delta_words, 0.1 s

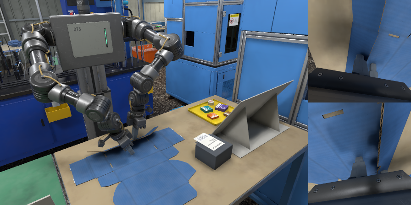R -132 615 763, 34 92 20, -52 1 85, 0. L -122 588 840, -16 98 -9, 53 1 -85, 0. Base. Camera 633, -2 43 90, 100 4 0

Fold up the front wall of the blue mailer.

R left 1 down 9 away 1 tipaway 1 tipleft 1 L right 3 down 13 near 2 tipaway 0 B500500500
